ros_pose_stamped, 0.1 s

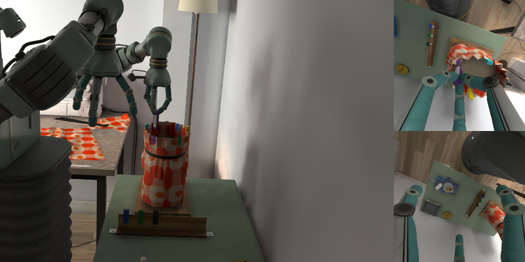R 356 -139 477, 0 0 -100, 0 100 0, 142, tips 0 -82 147, 71 41 147, -71 41 147. L 444 301 375, 0 0 -100, -79 62 0, 6, tips 0 9 144, 10 -5 145, -11 -6 145. Base. Camera 581 -1113 751, 1 95 -30, 100 2 8
right_pose: {position: {x: 0.3563, y: -0.1392, z: 0.4773}, orientation: {x: 0.000, y: -1.000, z: 0.000, w: 0.002}}
right_gripper: {position: 0.1421}
right_thumb: {thumb_x: 0.0000, thumb_y: -0.0818, thumb_z: 0.1467}
right_index: {index_x: 0.0707, index_y: 0.0408, index_z: 0.1467}
right_middle: {middle_x: -0.0707, middle_y: 0.0408, middle_z: 0.1467}
left_pose: {position: {x: 0.4439, y: 0.3006, z: 0.3745}, orientation: {x: 0.437, y: -0.900, z: -0.001, w: 0.002}}
left_gripper: {position: 0.0062}
left_thumb: {thumb_x: 0.0000, thumb_y: 0.0091, thumb_z: 0.1444}
left_index: {index_x: 0.0101, index_y: -0.0053, index_z: 0.1453}
left_middle: {middle_x: -0.0112, middle_y: -0.0058, middle_z: 0.1452}
base: {forward: 0.0000, left: 0.0000, turn_left: 0.000}

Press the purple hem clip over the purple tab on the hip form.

right_pose: {position: {x: 0.3566, y: -0.1392, z: 0.4773}, orientation: {x: 0.000, y: -1.000, z: 0.000, w: 0.001}}
left_pose: {position: {x: 0.4437, y: 0.3002, z: 0.3751}, orientation: {x: 0.436, y: -0.900, z: -0.001, w: 0.002}}
left_gripper: {position: 0.0206}
left_thumb: {thumb_x: 0.0000, thumb_y: -0.0107, thumb_z: 0.1313}
left_index: {index_x: -0.0202, index_y: 0.0094, index_z: 0.1209}
left_middle: {middle_x: 0.0198, middle_y: 0.0082, middle_z: 0.1203}
base: {forward: 0.0000, left: 0.0001, turn_left: 0.000}
